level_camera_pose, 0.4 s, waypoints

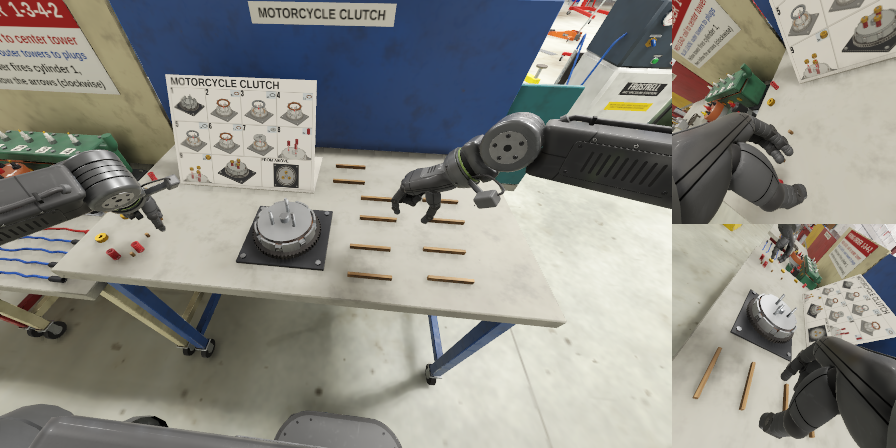R 147 356 343, 0 100 1, -90 0 44, 27, tips 13 12 105, 12 66 105, 5 37 62, -8 34 55, -18 33 50. L -394 412 376, 0 100 -1, 64 -1 -77, 32, tips 13 -17 105, 20 -61 106, 5 -61 105, -8 -34 56, -18 -33 50. Base. Camera 509, 0 75 66, 100 0 0
R537589336500600501410500544027t500500500i500500500m500500500r500500500l500500500 L402603344500600499564499423032t500500500i500500500m500500500r500500500l500500500 B500500500

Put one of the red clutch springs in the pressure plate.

Rm499500500r501500500l500499500 L380613341500600499569500427032i501501500m500501500r499501500l500500499
